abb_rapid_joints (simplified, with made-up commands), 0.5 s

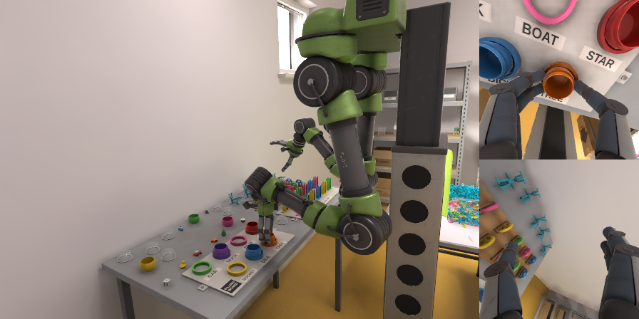R joints 17 -5 138 0 -109 0, 515 -355 224, 86 -27 -43, 42 -12 90, 126, tips 0 -75 146, 12 74 147, -12 74 147. L joints -9 -22 130 36 -89 120, 325 115 38, 0 0 -100, 26 -97 0, 42, tips 0 30 145, 12 -29 146, -12 -29 147. Torso joints 593. Base. Camera -166 953 532, 57 -80 -21, -82 -57 -6
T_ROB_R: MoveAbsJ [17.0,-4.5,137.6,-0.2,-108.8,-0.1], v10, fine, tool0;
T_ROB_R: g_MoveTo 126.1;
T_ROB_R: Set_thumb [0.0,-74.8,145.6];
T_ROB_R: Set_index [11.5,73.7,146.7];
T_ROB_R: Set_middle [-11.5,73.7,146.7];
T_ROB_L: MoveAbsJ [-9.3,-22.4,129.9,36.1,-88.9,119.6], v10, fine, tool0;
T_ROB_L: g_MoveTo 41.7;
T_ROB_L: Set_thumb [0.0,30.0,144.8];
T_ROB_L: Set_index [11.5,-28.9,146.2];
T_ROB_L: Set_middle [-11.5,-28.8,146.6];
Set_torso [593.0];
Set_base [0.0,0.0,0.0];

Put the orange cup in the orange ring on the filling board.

T_ROB_R: Set_index [11.5,73.6,146.8];
T_ROB_R: Set_middle [-11.5,73.6,146.8];
T_ROB_L: MoveAbsJ [-9.4,-22.5,129.7,35.9,-88.5,119.5], v10, fine, tool0;
T_ROB_L: g_MoveTo 55.2;
T_ROB_L: Set_thumb [0.0,36.6,144.9];
T_ROB_L: Set_index [11.5,-35.3,146.2];
T_ROB_L: Set_middle [-11.5,-36.1,146.6];
Set_base [0.0,0.1,0.0];
